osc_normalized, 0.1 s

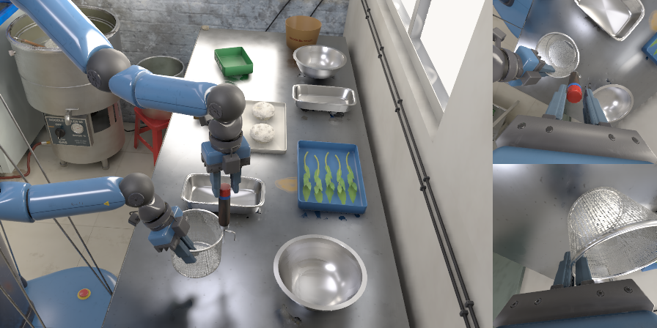R 547 -136 894, 50 -4 -87, 16 99 5, 10. L 623 -80 1070, 0 -1 -100, 91 42 0, 34. Base. Camera 697 -864 1796, -3 77 -64, 100 7 4

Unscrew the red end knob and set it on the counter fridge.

[0.000, 0.000, 0.000, 0.000, 0.000, 0.000, 1.00, 0.000, 0.000, 0.000, 0.007, -0.001, -0.324, 0.28, 0.000, 0.000, 0.000]
